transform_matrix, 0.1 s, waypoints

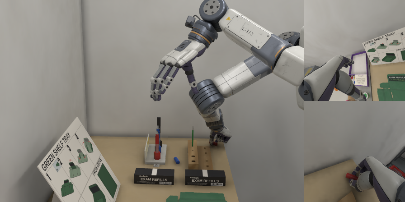R 115 -616 15, 8 -43 -90, -97 -23 2, 4, tips 16 33 124, 15 61 125, 7 44 68, -10 40 61, -21 40 55. L 625 -8 452, 0 0 -100, -100 0 0, 96, tips 15 12 123, 21 -106 124, 4 -106 125, -13 -107 122, -28 -104 102. Base. Camera 1090 915 718, -38 -88 -27, -92 40 0
right matrix: 0.214 -0.974 0.079 0.115 -0.874 -0.227 -0.430 -0.616 0.437 0.023 -0.899 0.015; gripper: 0.004; thumb: 0.016 0.033 0.124; index: 0.015 0.061 0.125; middle: 0.007 0.044 0.068; ring: -0.010 0.040 0.061; little: -0.021 0.040 0.055
left matrix: 0.000 -1.000 -0.001 0.625 -1.000 0.000 0.000 -0.008 0.000 0.001 -1.000 0.452; gripper: 0.096; thumb: 0.015 0.012 0.123; index: 0.021 -0.106 0.124; middle: 0.004 -0.106 0.125; ring: -0.013 -0.107 0.122; little: -0.028 -0.104 0.102
base: 0.000 0.000 0.000

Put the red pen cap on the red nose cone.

right matrix: 0.208 -0.975 0.076 0.115 -0.873 -0.220 -0.435 -0.616 0.440 0.024 -0.897 0.017; gripper: 0.000; thumb: 0.016 0.038 0.123; index: 0.016 0.057 0.124; middle: 0.006 0.044 0.068
left matrix: 0.000 -1.000 -0.001 0.625 -1.000 0.000 0.000 -0.008 0.000 0.001 -1.000 0.453
